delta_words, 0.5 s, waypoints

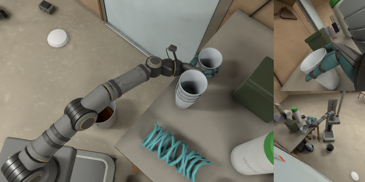R 277 802 442, 78 16 60, 61 -4 -79, 79, tips 13 -12 103, 18 81 105, 3 78 105. Camera 1879, 0 93 37, 100 0 0

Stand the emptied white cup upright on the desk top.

R left 1 down 13 close 15t500515504i501488501m501490500
